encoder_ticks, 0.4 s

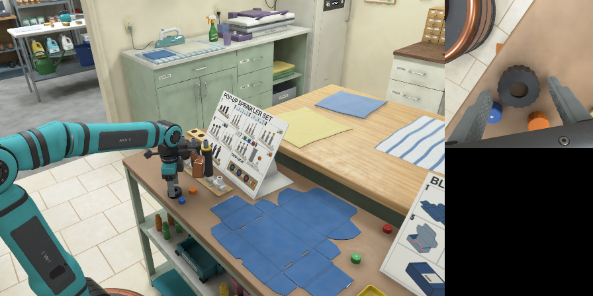R joints 9 -14 125 0 70 53, 484 -70 36, 0 0 -100, 89 46 0, 70. Base. Camera -327 -784 793, 74 45 -49, 50 -87 -4
2156,1886,3465,2051,2842,2651,70,0,0,2048

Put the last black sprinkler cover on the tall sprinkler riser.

2157,1889,3476,2051,2827,2651,70,0,0,2048
